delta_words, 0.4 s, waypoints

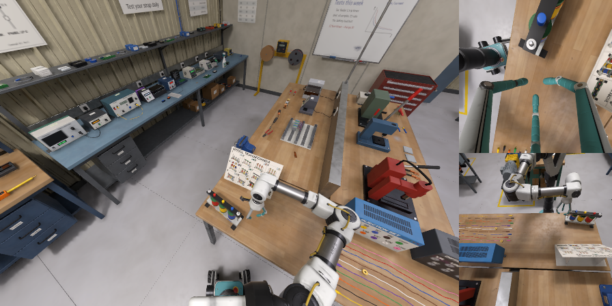R 144 954 372, 0 100 0, 70 0 72, 39, tips 0 -26 199, 22 13 199, -22 13 199. Base. Camera 1136, 0 73 68, 100 0 0

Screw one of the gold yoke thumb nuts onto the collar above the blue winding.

R right 163 down 26 near 25 cw 8 open 1t500500500i500500500m500500500 B500500500
